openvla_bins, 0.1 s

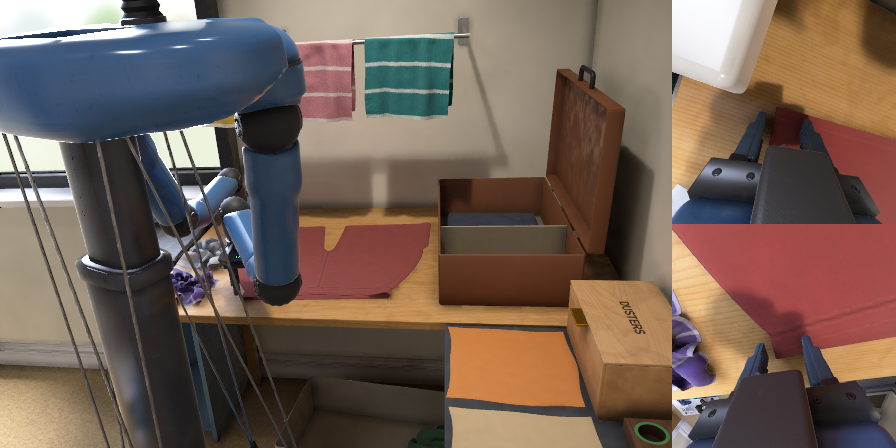R -235 173 1546, 9 92 37, 99 -5 -14, 50. L -305 13 1960, 11 67 73, 99 -10 -5, 50. Base. Camera 1516, -8 -92 -38

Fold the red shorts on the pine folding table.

129 128 128 120 129 128 136 128 128 128 128 128 128 136 128 128 128
